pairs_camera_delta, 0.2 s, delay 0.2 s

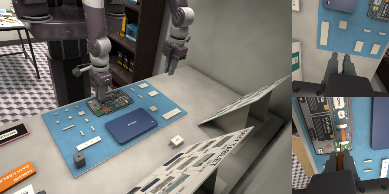R -196 -7 760, -14 79 60, 67 53 -53, 16. L 103 -114 773, -14 78 60, -64 -54 55, 14. Base. Camera 578, 14 -79 -60

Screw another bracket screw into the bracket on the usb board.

R: position x=-2 y=-1 z=+0 rotation rx=+7.7 ry=-43.4 rz=-33.6 grip=-7 | L: position x=+0 y=+0 z=+0 | base forward=+0 left=+0 turn_left=+0.0
